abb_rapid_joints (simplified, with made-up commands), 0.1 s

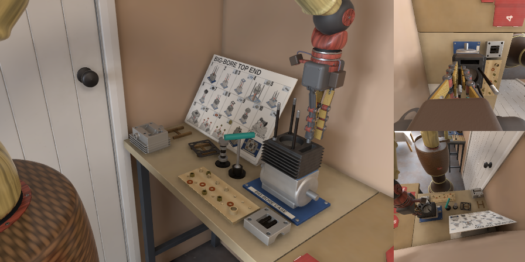R joints 24 41 19 64 0 56 81, 704 -292 204, 0 0 -100, -97 25 0, 8. Torso joints 265. Base. Camera -58 -507 562, 71 54 -44, 61 -79 0
MoveAbsJ [23.6,41.0,18.8,64.0,0.4,55.8,80.9], v10, fine, tool0;
g_MoveTo 8.3;
Set_torso [265.3];
Set_base [0.0,0.0,0.0];

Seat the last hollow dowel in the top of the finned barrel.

MoveAbsJ [23.6,41.8,19.2,63.8,0.4,54.9,80.9], v80, fine, tool0;
g_MoveTo 9.2;
